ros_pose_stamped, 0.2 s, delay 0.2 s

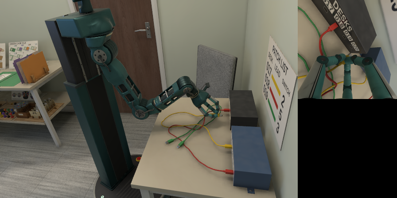R 510 262 77, 68 21 -70, 60 -72 36, 3, tips 0 -14 151, 0 0 144, -13 7 151. Base. Camera 868 -619 744, -58 64 -50, 79 60 -14
pose: {position: {x: 0.5105, y: 0.2617, z: 0.0771}, orientation: {x: 0.844, y: 0.372, z: 0.382, w: 0.044}}
gripper: {position: 0.0030}
thumb: {thumb_x: 0.0000, thumb_y: -0.0139, thumb_z: 0.1507}
index: {index_x: 0.0004, index_y: 0.0002, index_z: 0.1436}
middle: {middle_x: -0.0129, middle_y: 0.0075, middle_z: 0.1510}
base: {forward: 0.0000, left: 0.0000, turn_left: 0.000}

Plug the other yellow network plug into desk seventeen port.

pose: {position: {x: 0.4704, y: 0.3425, z: 0.0641}, orientation: {x: 0.810, y: 0.442, z: 0.384, w: 0.010}}
gripper: {position: 0.0000}
thumb: {thumb_x: 0.0000, thumb_y: -0.0019, thumb_z: 0.1447}
index: {index_x: 0.0014, index_y: 0.0003, index_z: 0.1446}
middle: {middle_x: 0.0019, middle_y: -0.0044, middle_z: 0.1411}
